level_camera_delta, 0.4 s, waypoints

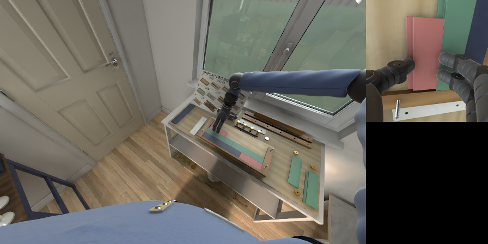R 255 712 543, -13 98 -15, -60 -20 -78, 36, tips 0 -31 177, 15 28 178, -15 28 178. Base. Camera 1515, 0 76 65, 100 0 0

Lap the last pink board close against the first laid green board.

R498499498500500500486t500504499i500501500m500500500 B500500500
